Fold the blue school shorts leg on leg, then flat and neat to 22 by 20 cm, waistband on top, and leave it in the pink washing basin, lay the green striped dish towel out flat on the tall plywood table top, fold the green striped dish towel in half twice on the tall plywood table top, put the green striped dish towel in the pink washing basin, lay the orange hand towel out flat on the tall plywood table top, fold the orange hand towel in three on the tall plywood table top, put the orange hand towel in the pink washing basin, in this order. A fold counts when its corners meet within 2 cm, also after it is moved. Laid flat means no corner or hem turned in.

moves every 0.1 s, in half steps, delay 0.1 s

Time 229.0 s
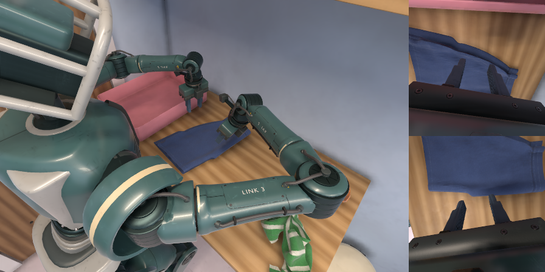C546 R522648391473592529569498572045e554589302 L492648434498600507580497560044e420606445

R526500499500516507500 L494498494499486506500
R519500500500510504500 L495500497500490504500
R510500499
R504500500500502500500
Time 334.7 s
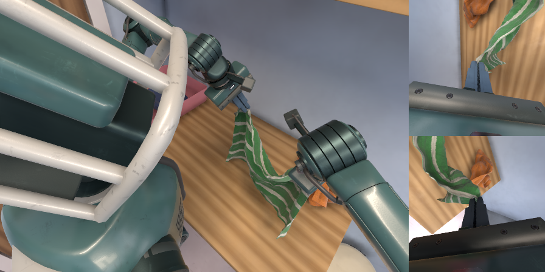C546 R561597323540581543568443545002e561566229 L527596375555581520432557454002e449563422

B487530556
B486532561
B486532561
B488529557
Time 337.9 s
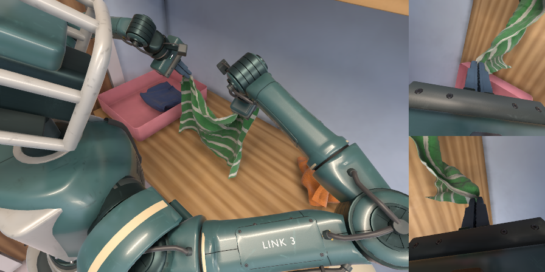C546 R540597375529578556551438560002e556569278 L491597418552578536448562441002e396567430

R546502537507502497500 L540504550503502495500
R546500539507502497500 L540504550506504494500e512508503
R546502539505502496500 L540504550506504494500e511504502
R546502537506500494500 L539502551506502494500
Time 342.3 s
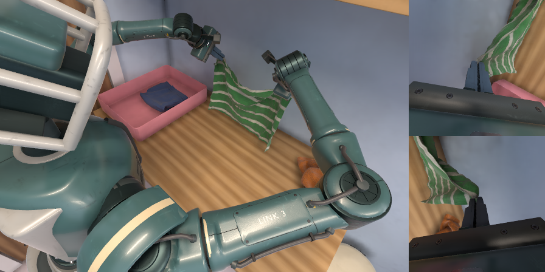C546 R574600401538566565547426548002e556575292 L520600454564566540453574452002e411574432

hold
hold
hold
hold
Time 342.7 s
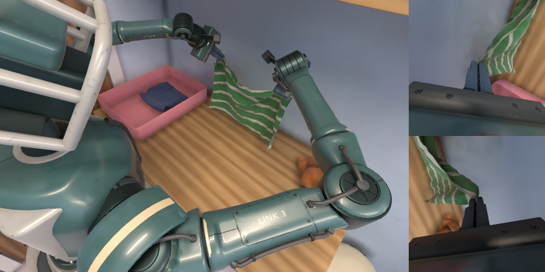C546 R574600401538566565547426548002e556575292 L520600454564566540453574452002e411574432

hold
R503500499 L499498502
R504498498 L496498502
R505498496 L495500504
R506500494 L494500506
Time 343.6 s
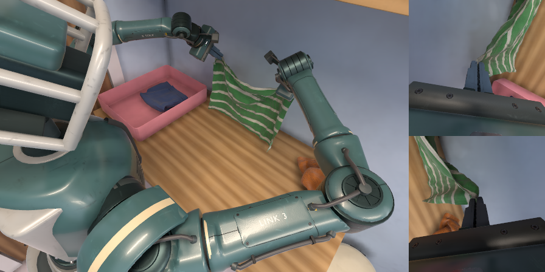C546 R575600400539566565547426548002e557576290 L519600456564566540453574452002e409575432

R506500494 L495500504
R506500494 L494500506
R505500496 L494500506
R505500496 L494500506
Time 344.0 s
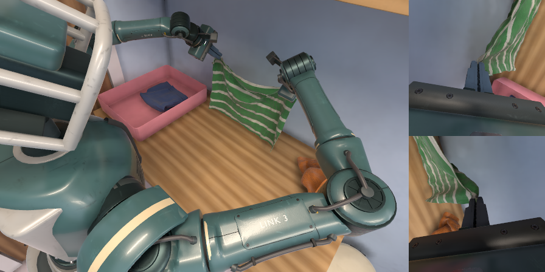C546 R576600399538566565547426548002e557576289 L518600457564566540453574452002e408575432

R506500494 L495500504
R504500493 L495498504
R504500493 L495498504
R505500496 L494500506
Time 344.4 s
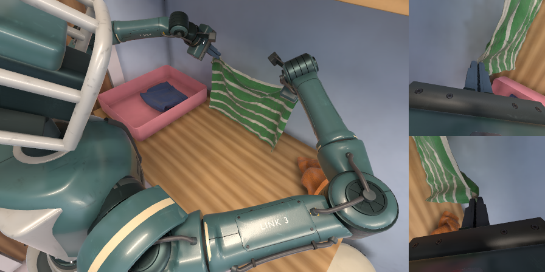C546 R577600398538566565547426548002e557576288 L517600457564566540453574452002e407575432

R505500496 L494500506
R505500496 L494500506
R506500494 L495500504
R506500494 L495500504
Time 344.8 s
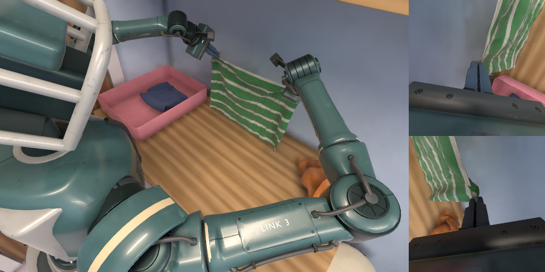C546 R578600397538566565547426548002e557576287 L515600459564566540453574452002e406575432

R506500494 L495500504
R505498496 L494500506
R505498496 L494500506
R506500494 L494500506
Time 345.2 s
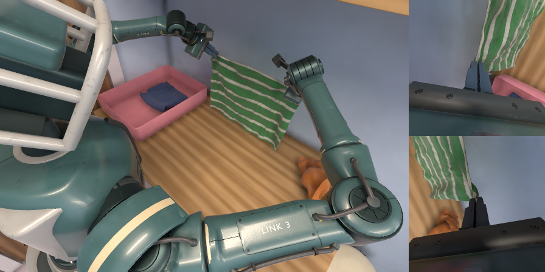C546 R579599396538566565547426548002e557577286 L514600460564566540453574452002e405576432

R499500502 L501500498
hold
R499500502
hold
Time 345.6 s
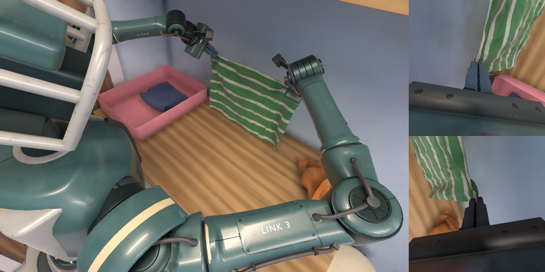C546 R579600396538566565547426548002e557577286 L514600460564566540453574452002e405576432

hold
hold
hold
hold
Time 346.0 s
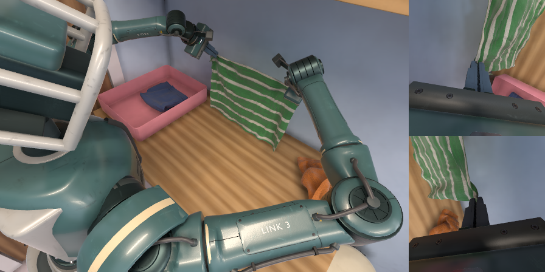C546 R579600396538566565547426548002e557577286 L514600459564566540453574452002e405576432

hold
hold
hold
hold
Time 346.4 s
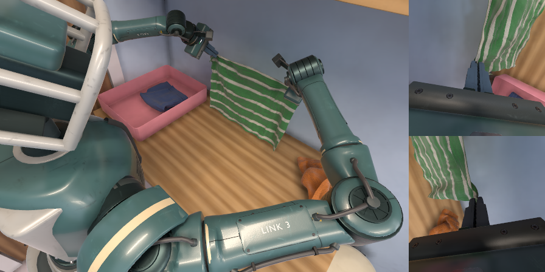C546 R579600396538566565547426548002e557577286 L514600459564566540453574452002e405576432

hold
hold
R508500507 L507500509
R515500514 L516500516
R523502521 L524502522
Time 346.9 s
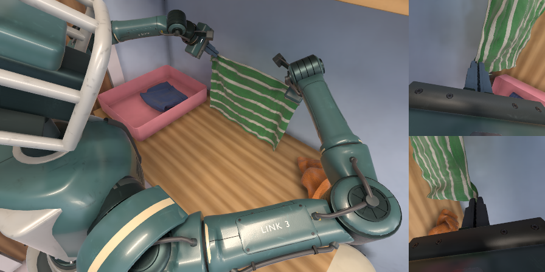C546 R581600397538566564547426548002e557577288 L516600461564566540453574452002e407576432

R527502525 L527504525502500501500
R528502526 L528504526
R530506525499502497500 L527506525
R525510520 L524510519
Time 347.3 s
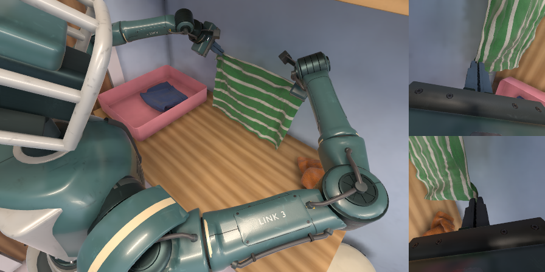C546 R587600402539566564547426548002e556577294 L522601466563566540453574452002e414576432

R518514513 L518514513
R505528496 L505526499
R494542483 L493542484
R484548472 L481550473
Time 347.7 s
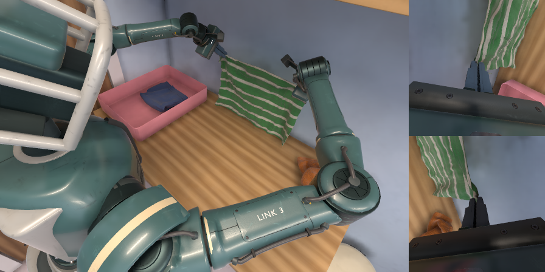C546 R588606402540566564547425548002e557580293 L524606466563566540453574452002e415579432

R477550468 L476550467499502502500
R472544465499500502500 L472542465
R470536464 L468536464499500502500
R468532460498500503500 L465530461499500502500
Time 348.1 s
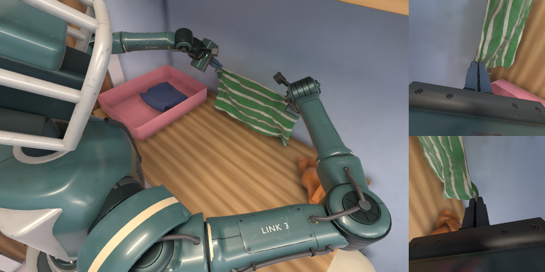C546 R583616395539566564547426548002e558584285 L518616459563567540452574452002e408582433

R463530457 L462530459496500502500
R461530456 L460528457e464502502
R462530459497500501500 L460530457
R464530460496500502500 L462530459499500502500
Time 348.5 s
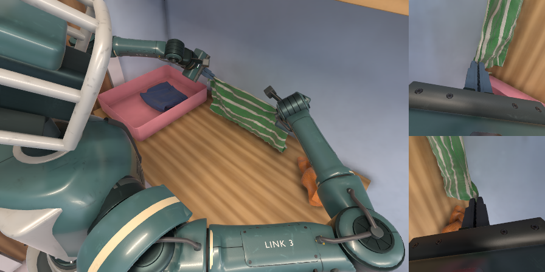C546 R575622386538568563548427549002e559586277 L510622450563568539452573451002e400583434

R465532461 L463534461498500503500
R467536462498500503500e499506471 L466534463498500503500
R468538464496500502500 L466536463496500502500
R467538466496500502500 L465538465495500504500
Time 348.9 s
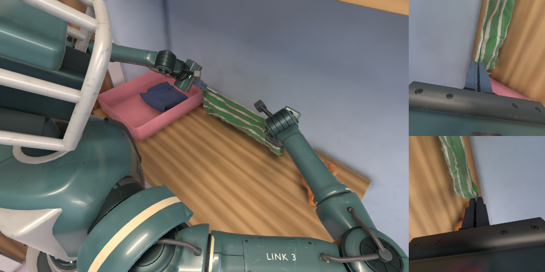C546 R567629378537569562549429550002e559588270 L502629442561570537450571450002e394587434

R467540466496500502500 L467540466
R468540464498500503500 L467540466498500503500
R469542465498500503500 L467540466498500503500
R468542467496500502500 L468540467495500504500e485510498
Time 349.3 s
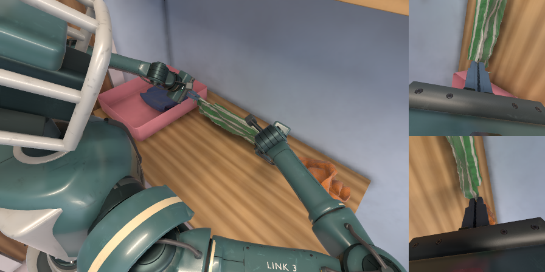C546 R560638371535571560551431552002e559591265 L495637435560572536448569449002e389590433

R470542468495500504500 L468542467e487506499
R470542468 L467542469496500502500
R470542468496500502500 L467542469497500505500
R469544470495500504500 L470544468497498505500
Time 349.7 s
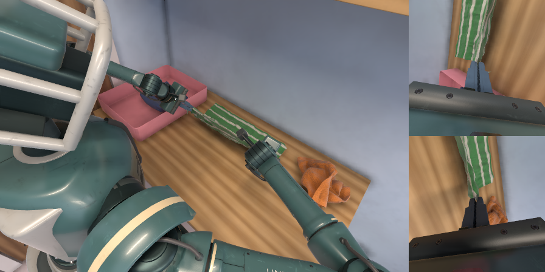C546 R553647364534574558552434553002e558595261 L488646428558574534447566447002e386592433

R471546471495500504500 L469544470495498504500
R472546469497500505500 L469546470495500504500
R471546471497500505500 L471546471
R473546472496500502500e497512493 L474544470498500503500
